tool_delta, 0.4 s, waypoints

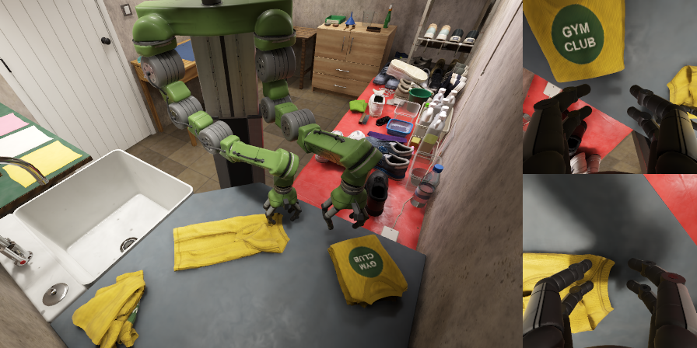R 41 738 548, -1 100 1, 98 0 18, 51, tips 18 -33 147, 18 34 146, -18 34 146, -18 -34 146. L 218 645 455, 0 100 0, -100 0 -1, 56, tips 19 36 147, 18 -36 147, -18 -36 146, -18 36 146. Base. Camera 1621, -3 69 72, 100 5 0

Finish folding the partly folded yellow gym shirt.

R498500510500500500487t500508499i500490499m500490499r500510499 L500500500500500499499t500500500i500499500m500500500r500501500 B500500500
